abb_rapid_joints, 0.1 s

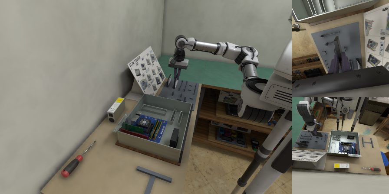R joints 70 105 -77 105 -73 98 -74, 693 -125 168, 1 -2 -100, 93 37 0, 9. Torso joints 556. Base. Camera 228 666 623, 56 -61 -56, -73 -68 0
MoveAbsJ [70.1,105.3,-77.3,105.0,-72.9,98.2,-74.2], vmax, fine, tool0;
g_MoveTo 8.6;
Set_torso [556.4];
Set_base [0.0,0.0,0.0];

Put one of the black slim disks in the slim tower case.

MoveAbsJ [69.5,106.2,-75.5,112.5,-70.1,96.9,-65.6], vmax, fine, tool0;
g_MoveTo 0.0;
Set_base [0.0,-0.1,0.0];
